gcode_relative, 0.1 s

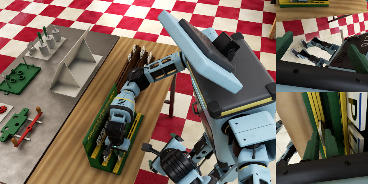R 481 -4 67, 0 0 -100, 89 -46 0, 13. L 320 211 414, 3 -70 -71, -74 -49 46, 110. Base. Camera 448 701 1253, -7 -68 -73, -99 16 -4

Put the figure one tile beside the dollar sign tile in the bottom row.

T1 G91 G1 X-0.6 Y-2.5 Z11.5 A0.0 B0.0 C0.0 S18.9
